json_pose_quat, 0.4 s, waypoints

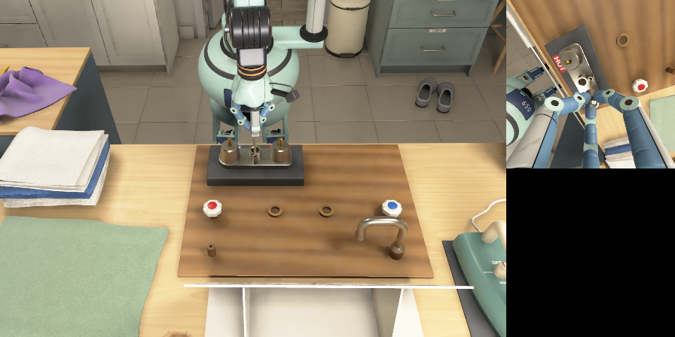R 433 34 1037, -2 0 -100, 60 -80 -1, 7, tips 0 -9 146, 11 7 146, -11 6 146. Base. Camera 1221 68 1738, -68 -3 -73, -2 100 -3
{"arm": {"position": [0.433, 0.034, 1.037], "rotation": [0.004, -0.949, -0.315, 0.008], "gripper": 0.007, "thumb": [0.000, -0.009, 0.146], "index": [0.011, 0.007, 0.146], "middle": [-0.011, 0.006, 0.146]}, "base": [0.000, 0.000, 0.000]}

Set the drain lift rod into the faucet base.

{"arm": {"position": [0.429, 0.034, 1.023], "rotation": [0.001, -0.949, -0.315, 0.005], "gripper": 0.011, "thumb": [0.000, 0.010, 0.134], "index": [-0.013, -0.006, 0.129], "middle": [0.013, -0.007, 0.128]}, "base": [0.001, 0.000, 0.000]}
